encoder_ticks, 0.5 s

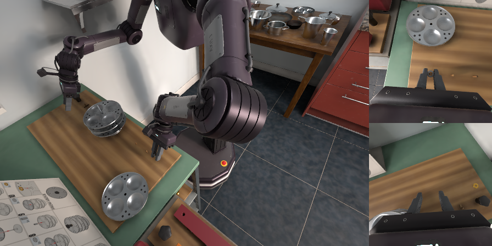R joints 24 24 -25 89 -47 -61 -113, 615 -158 947, 53 7 -84, 12 -99 0, 42. L joints 63 58 -123 122 -20 -68 -37, 350 237 851, 49 20 -85, 38 -93 0, 15. Torso joints 842. Base. Camera 356 617 1460, -23 -59 -77, -88 46 -9
2326,2316,1769,3064,1510,1354,768,42,2770,2709,650,3431,1820,1277,1630,15,842,0,0,2048

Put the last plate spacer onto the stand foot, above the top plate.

2326,2316,1768,3064,1511,1355,767,42,2721,2636,896,3462,1488,1308,1687,9,843,0,0,2048
